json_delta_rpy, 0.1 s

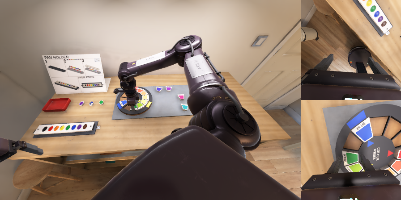R 495 -261 57, 0 0 -100, 77 -64 0, 61. L 455 236 227, 0 0 -100, 0 -100 0, 110. Base. Head -44 50. Camera 112 -54 628, 46 -45 -77, -69 -72 0

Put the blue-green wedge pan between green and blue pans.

{"right": {"position": {"x": -3.8, "y": -3.8, "z": 5.3}, "rotation": {"roll": 0.0, "pitch": 0.1, "yaw": -0.3}}}
